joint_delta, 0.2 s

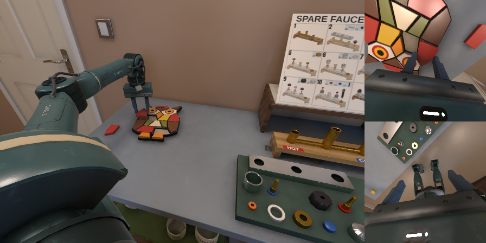R joints 145 20 -104 91 -39 97 -113, 350 -46 352, 0 0 -100, 0 -100 0, 110. L joints 80 75 -77 54 -93 91 28, 424 648 54, 1 -1 -100, -76 65 -2, 41. Torso joints 341. Base. Head 45 34. Camera 92 63 437, 58 58 -57, 71 -71 0

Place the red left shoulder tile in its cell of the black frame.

R500500500501500500500500 L499492499484497498503497 B500500500
